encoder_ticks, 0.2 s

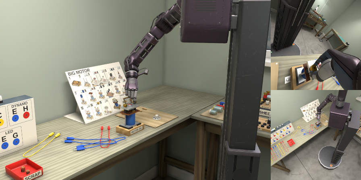R joints 56 60 -108 72 -42 49 57, 349 -306 149, 0 0 -100, -20 98 0, 8, tips 13 25 104, 13 53 105, 6 38 53, -8 35 48, -18 34 43. Torso joints 926. Base. Camera 84 1118 599, 17 -95 -26, -98 -18 0
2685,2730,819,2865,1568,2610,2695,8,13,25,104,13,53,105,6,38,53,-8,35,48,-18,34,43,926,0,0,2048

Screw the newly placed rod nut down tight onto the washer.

2622,2815,849,2989,1673,2352,2859,0,15,34,101,15,42,102,6,38,53,-8,36,47,-18,35,42,926,0,0,2048
